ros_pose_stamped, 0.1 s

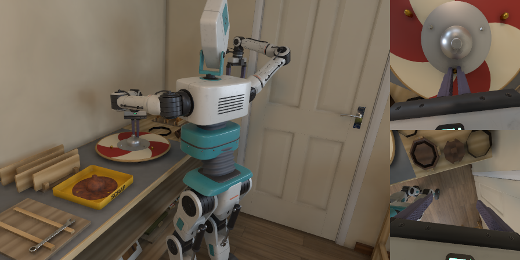R 315 -478 359, 0 0 -100, 0 -100 0, 128. L 568 98 47, 0 0 -100, 49 87 0, 12. Base. Camera -810 904 684, 68 -64 -35, -67 -74 5
right_pose: {position: {x: 0.3153, y: -0.4783, z: 0.3592}, orientation: {x: -1.000, y: 0.001, z: 0.000, w: 0.000}}
right_gripper: {position: 0.1280}
left_pose: {position: {x: 0.5682, y: 0.0978, z: 0.0466}, orientation: {x: -0.252, y: -0.968, z: 0.001, w: 0.000}}
left_gripper: {position: 0.0118}
base: {forward: 0.0000, left: 0.0000, turn_left: 0.000}

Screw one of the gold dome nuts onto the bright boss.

right_pose: {position: {x: 0.3158, y: -0.4782, z: 0.3591}, orientation: {x: -1.000, y: 0.000, z: 0.000, w: 0.000}}
left_pose: {position: {x: 0.5689, y: 0.0981, z: 0.0447}, orientation: {x: -0.248, y: -0.969, z: 0.001, w: 0.000}}
left_gripper: {position: 0.0268}
